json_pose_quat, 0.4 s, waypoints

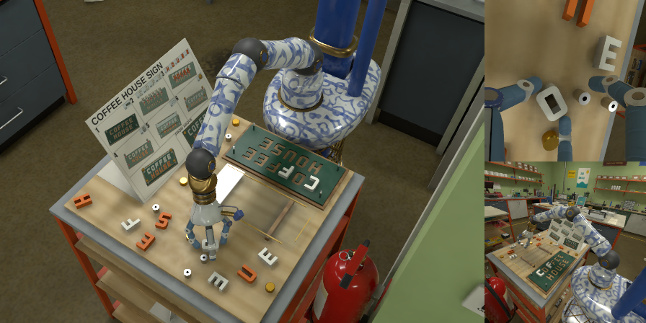R 725 81 41, 31 29 -91, 92 -34 20, 65, tips 0 -40 147, 35 20 147, -35 20 147. Base. Camera 1217 479 1209, -53 -32 -79, -54 84 1
{"arm": {"position": [0.725, 0.081, 0.041], "rotation": [0.027, -0.789, -0.575, -0.215], "gripper": 0.065, "thumb": [0.000, -0.040, 0.147], "index": [0.035, 0.020, 0.147], "middle": [-0.035, 0.020, 0.147]}, "base": [0.000, 0.000, 0.000]}

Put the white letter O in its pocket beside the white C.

{"arm": {"position": [0.725, 0.080, 0.040], "rotation": [0.026, -0.789, -0.575, -0.215], "gripper": 0.054, "thumb": [0.000, -0.032, 0.147], "middle": [-0.027, 0.016, 0.147]}}
